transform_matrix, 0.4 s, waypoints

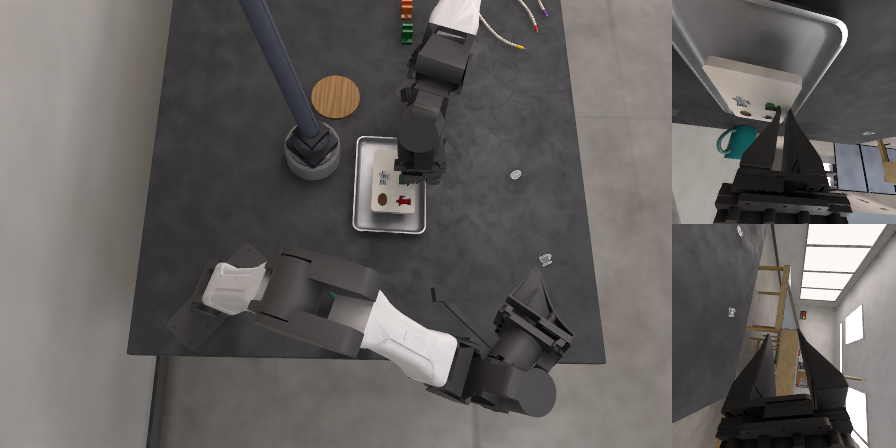R 424 32 124, 1 99 -14, -23 14 96, 34. L 174 74 44, 32 -40 -86, 78 62 1, 9. Camera 317 -287 927, -20 22 -95, 74 67 0
right matrix: -0.973 -0.230 0.006 0.424 -0.026 0.137 0.990 0.032 -0.228 0.964 -0.139 0.124; gripper: 0.034
left matrix: -0.529 0.784 0.325 0.174 0.677 0.620 -0.397 0.074 -0.513 0.010 -0.859 0.044; gripper: 0.009

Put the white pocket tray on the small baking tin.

right matrix: -0.973 -0.231 0.007 0.424 -0.025 0.136 0.990 0.032 -0.230 0.963 -0.138 0.124
left matrix: -0.524 0.788 0.324 0.173 0.679 0.616 -0.401 0.073 -0.515 0.010 -0.857 0.040; gripper: 0.000
